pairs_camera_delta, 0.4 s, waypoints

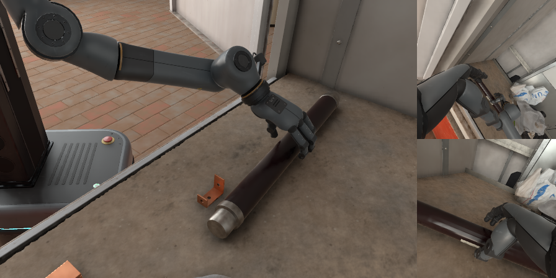R 192 -2 782, 25 66 71, 77 31 -56, 70, tips 16 4 123, 28 91 125, 6 91 124, -17 92 121. L 9 -436 868, 11 78 -61, -94 -12 -32, 96, tips 17 13 122, 29 -106 124, 6 -107 125, -18 -107 121. Camera 520, 4 -79 -61

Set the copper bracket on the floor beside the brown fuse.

R: position x=-15 y=-27 z=-40 rotation rx=-3.2 ry=-5.3 rz=-4.2 grip=+14 thumb thumb_x=+0 thumb_y=-8 thumb_z=+0 index index_x=+1 index_y=+6 index_z=+0 middle middle_x=+0 middle_y=+5 middle_z=+0 ring ring_x=+0 ring_y=+5 ring_z=+1 | L: position x=+0 y=+0 z=+0
